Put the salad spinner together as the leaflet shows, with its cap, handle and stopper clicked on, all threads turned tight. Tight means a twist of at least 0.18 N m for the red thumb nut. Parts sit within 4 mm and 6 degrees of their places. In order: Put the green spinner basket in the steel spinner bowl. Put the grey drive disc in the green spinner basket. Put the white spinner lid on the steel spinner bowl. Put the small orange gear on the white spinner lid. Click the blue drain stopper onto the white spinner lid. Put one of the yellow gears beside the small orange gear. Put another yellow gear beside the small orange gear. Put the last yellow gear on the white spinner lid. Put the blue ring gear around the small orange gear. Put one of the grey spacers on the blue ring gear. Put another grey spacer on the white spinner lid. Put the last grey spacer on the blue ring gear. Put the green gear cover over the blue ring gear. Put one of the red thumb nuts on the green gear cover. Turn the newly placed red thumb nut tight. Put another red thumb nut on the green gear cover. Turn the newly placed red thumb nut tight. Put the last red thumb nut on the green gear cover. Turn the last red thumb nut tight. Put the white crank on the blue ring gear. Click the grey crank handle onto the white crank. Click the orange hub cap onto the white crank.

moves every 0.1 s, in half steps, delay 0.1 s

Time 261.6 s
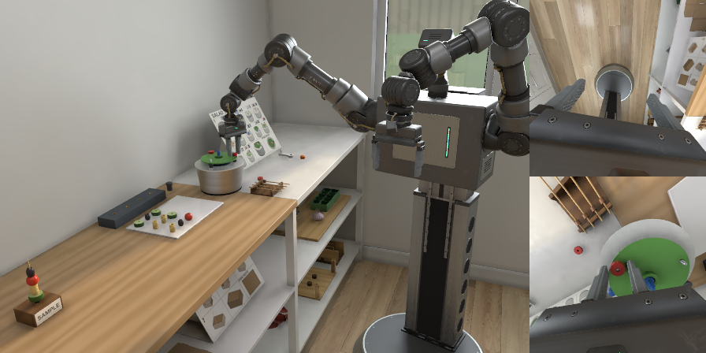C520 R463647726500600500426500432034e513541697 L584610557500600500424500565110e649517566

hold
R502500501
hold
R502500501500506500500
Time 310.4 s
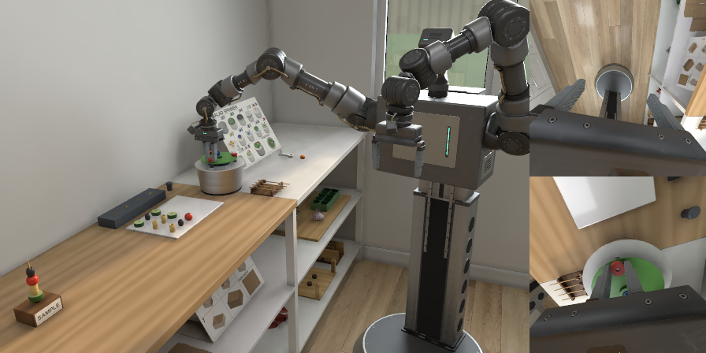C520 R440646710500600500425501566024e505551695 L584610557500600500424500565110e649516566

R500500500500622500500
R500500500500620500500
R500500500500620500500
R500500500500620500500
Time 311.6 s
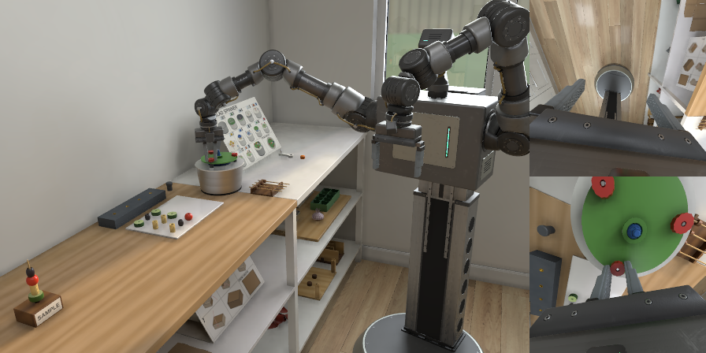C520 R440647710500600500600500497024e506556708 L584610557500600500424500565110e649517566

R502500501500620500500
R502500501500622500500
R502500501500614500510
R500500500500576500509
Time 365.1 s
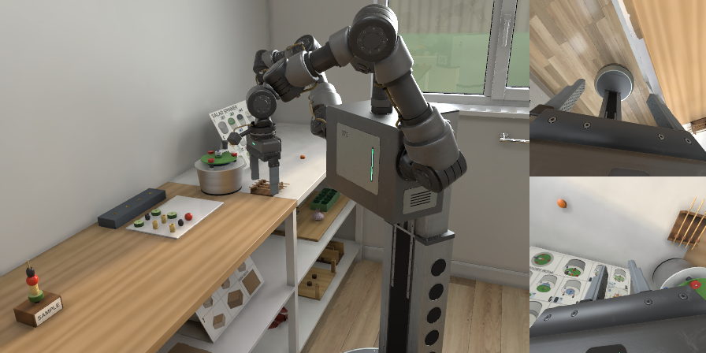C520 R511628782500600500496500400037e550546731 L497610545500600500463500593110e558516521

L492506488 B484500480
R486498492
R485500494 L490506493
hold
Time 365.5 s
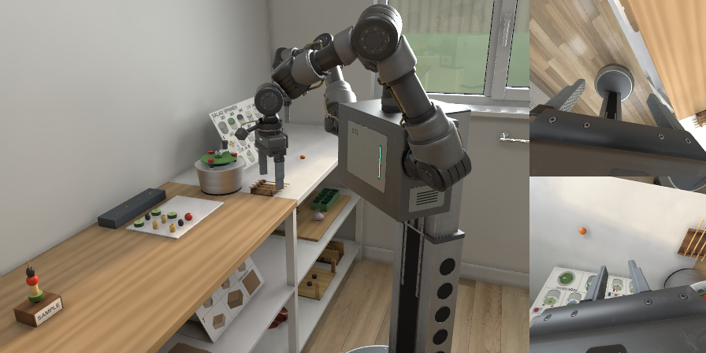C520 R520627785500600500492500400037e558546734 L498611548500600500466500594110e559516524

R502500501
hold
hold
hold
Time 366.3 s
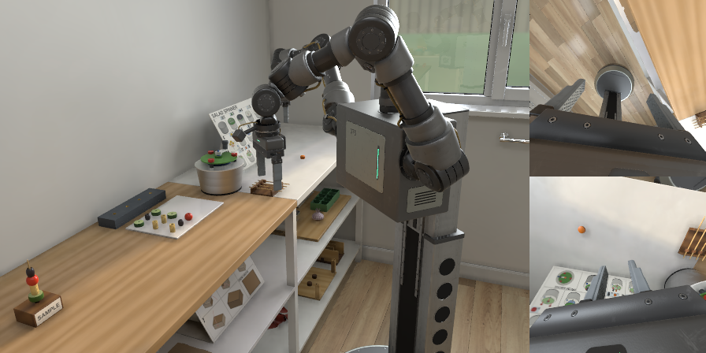C520 R521629786501600500494500400037e558547734 L498611548500600500466500594110e559516524

R533560543500486500500
R536574551500482500500
R539580555500480500500
R542580558500480500500
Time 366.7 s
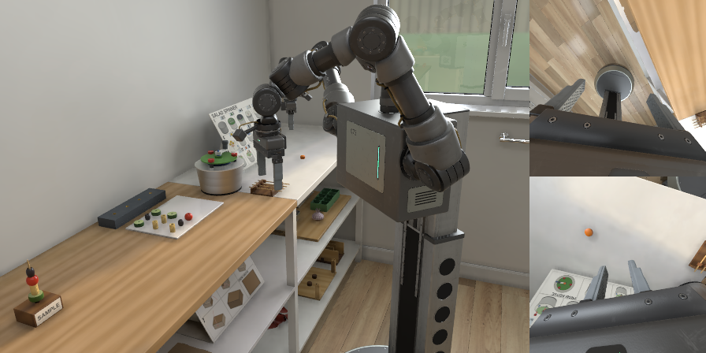C520 R527643796500600500505500400037e557556740 L498611548500600500466500594110e559516524

R542578558502482501500
R542580558502482501500
R542580558502480501500
R538578552501482498500
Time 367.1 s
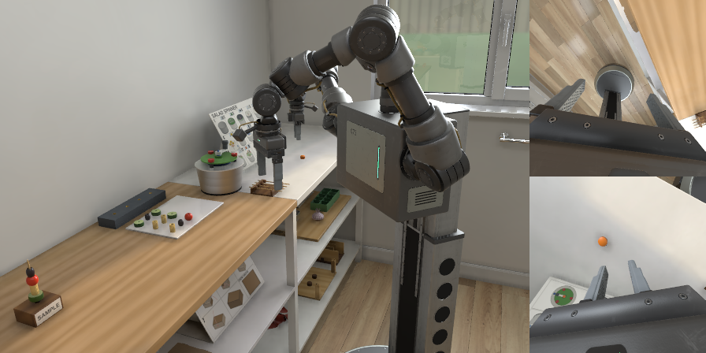C520 R535658807500600500518500402037e555570745 L499611548500600500466500594110e559516524

R533574545501484498500
R518560528501488498500
R508544512502494501500
R504524502502498501500
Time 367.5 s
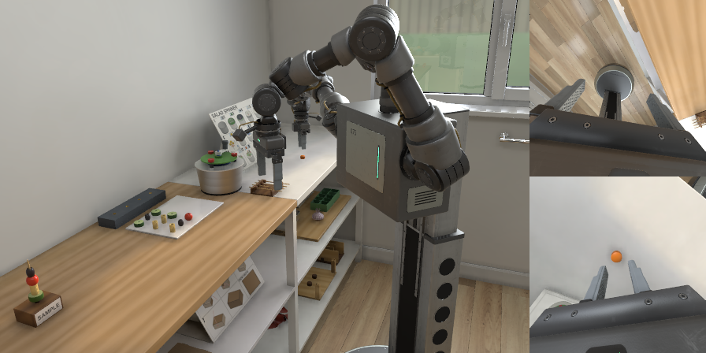C520 R539671813500600500526499404037e552583748 L498611548500600500466500594110e559516524

R503508499
hold
hold
hold
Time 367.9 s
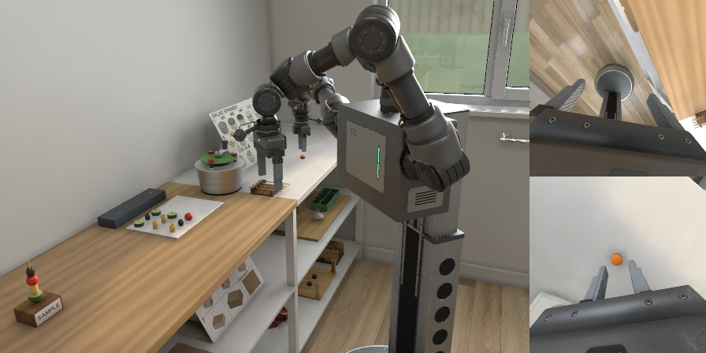C520 R540672813500600500526500404037e552583748 L498611548500600500466500594110e559516524

hold
hold
R502498501
hold
R502500501
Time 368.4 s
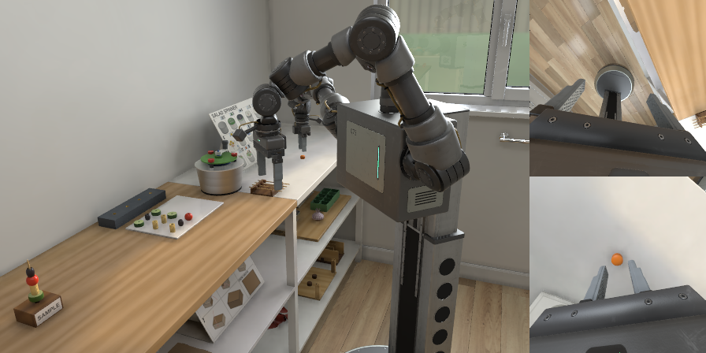C520 R540672813500600500526500404037e552583748 L498611548500600500466500594110e559516524

hold
hold
hold
R498518499
R498538499
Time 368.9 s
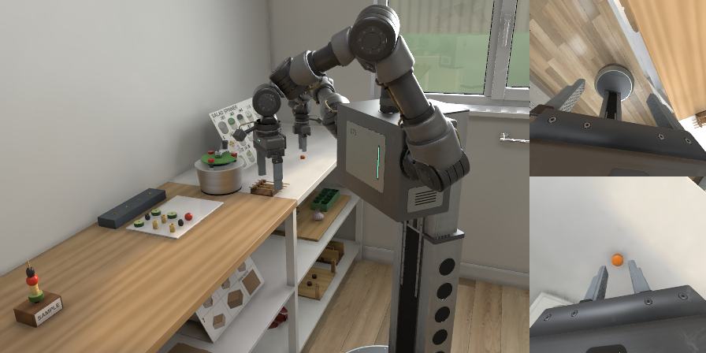C520 R540673813500600500526500403037e552584748 L498611548500600500466500594110e559516524

R497550501
R497548501
R500530500
R501512498
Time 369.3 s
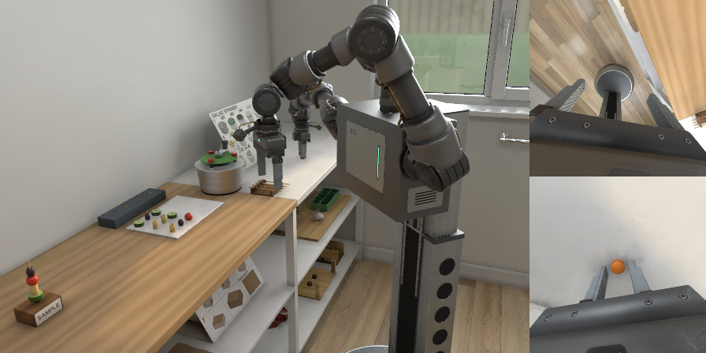C520 R540682814500600500526500404037e552590749 L498611548500600500466500594110e559516524

R501500498
R501498498500500500463
hold
hold
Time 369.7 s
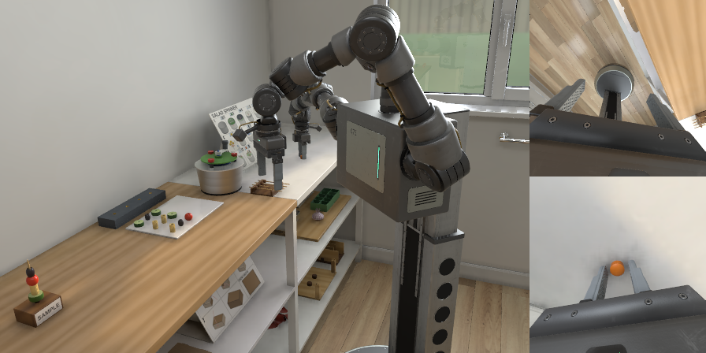C520 R540682813500600500526500404023e552590749 L498611548500600500466500594110e559516524

R500500500
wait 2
R500482500
R500460500
R502426501
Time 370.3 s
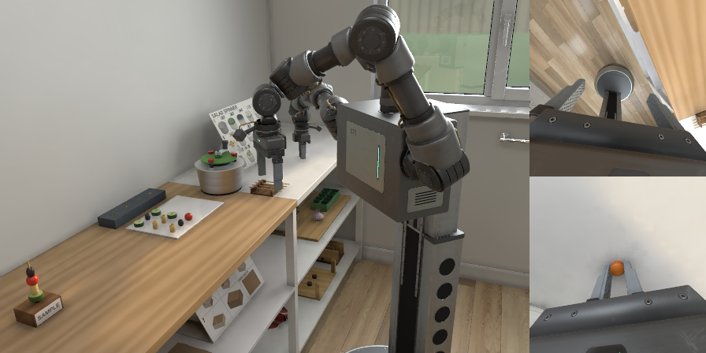C520 R540680814500600500526500403023e552588749 L498611548500600500466500594110e559516524

R498404495
R479400478
R454414456
R430436436
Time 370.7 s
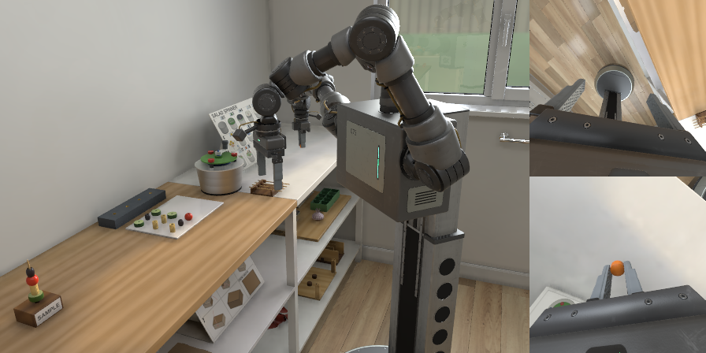C520 R537663811500600501526500404023e553574746 L499611548500600500466500594110e559516524

R418454424
R414464418
R414464418
R414464418
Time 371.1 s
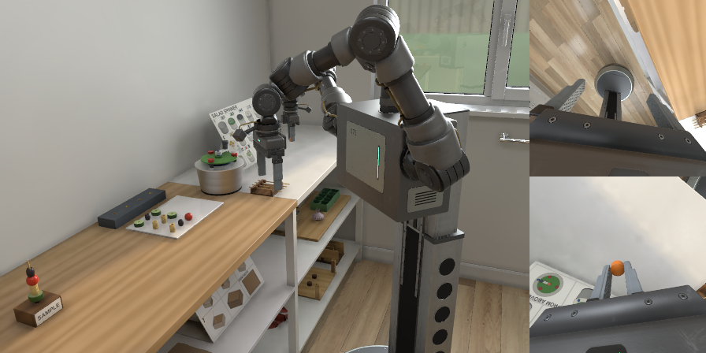C520 R522653797500600501526501404023e553562742 L498611548500600500466500594110e559516524

R414464418499502502500e479462482
R413464420
R414462418
R413462420
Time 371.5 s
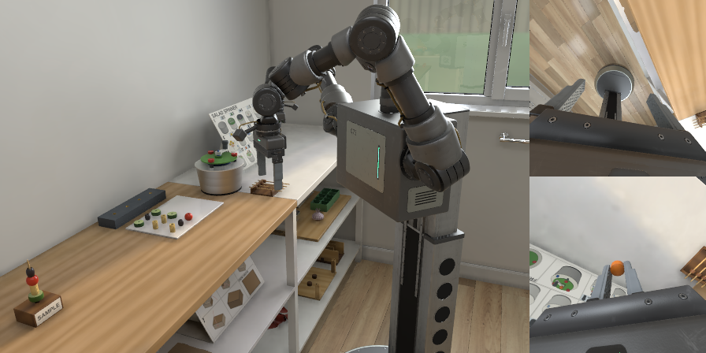C520 R505646781500600501526501403023e549555738 L498611548500600500466500594110e559516524

R416462419498502499500
R416464419
R414462418
R413462420
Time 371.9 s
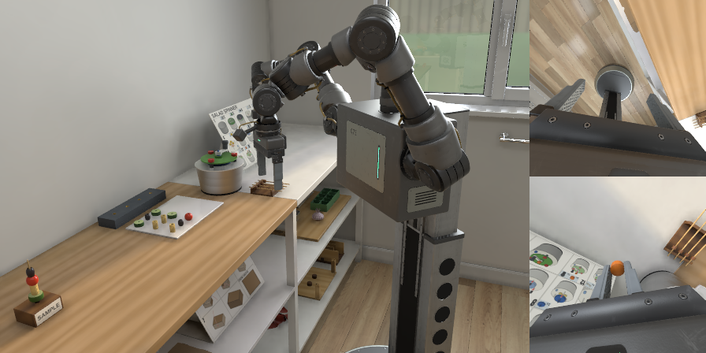C520 R489639765501600501525500403023e541551734 L499611548500600500466500594110e559516524

R415462421
R413462420
R414464418
R414468418
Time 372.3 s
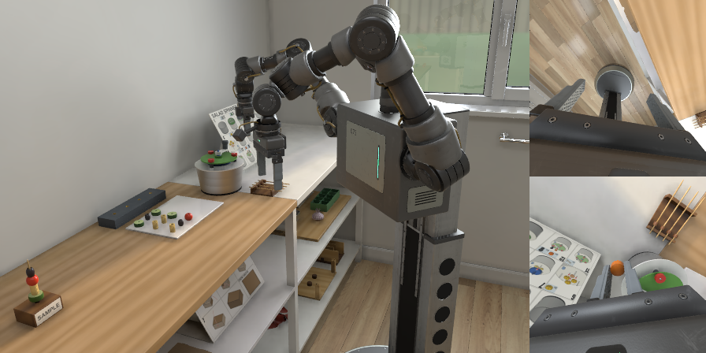C520 R472632749501600500525500403023e529548728 L498611548500600500466500594110e559516524

R414474418
R412476417499502502500
R413486420
R427516433
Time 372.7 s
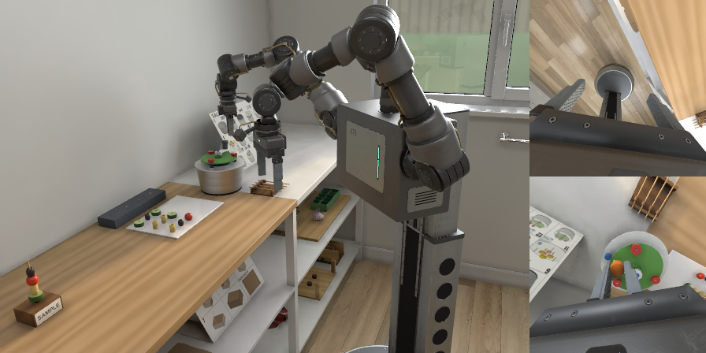C520 R455627733501600500524500403023e515545717 L498611548500600500466500594110e559516524

R447548451
R472560474
R490554493
R499534502
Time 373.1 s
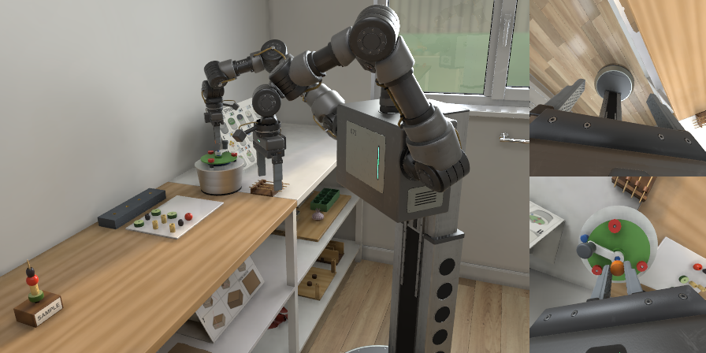C520 R446635724501600500524500403023e508550716 L498611548500600500466500594110e559516524

R504514502
hold
hold
hold
